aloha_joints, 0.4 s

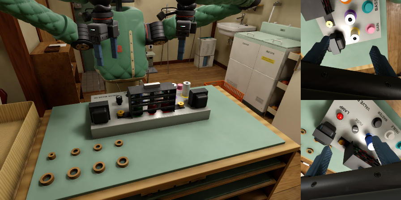R joints 133 39 -113 114 -58 82 14, 642 -114 257, 1 1 -100, -79 61 0, 80. L joints 125 46 -104 115 116 -90 -51, 647 166 257, 1 -1 -100, -89 45 -1, 80. Torso joints 489. Base. Camera 1303 -129 470, -83 22 -51, 25 97 0
[2.185, 0.809, -1.812, 2.004, 2.028, -1.579, -0.885, 0.72, 2.327, 0.685, -1.981, 1.995, -1.021, 1.438, 0.238, 0.73, 0.489, 0.000, 0.000, 0.000]

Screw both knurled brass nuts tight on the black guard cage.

[2.198, 0.812, -1.815, 2.015, 2.038, -1.587, -0.878, 0.72, 2.335, 0.686, -1.978, 1.997, -1.008, 1.454, 0.240, 0.73, 0.488, 0.000, 0.000, 0.000]
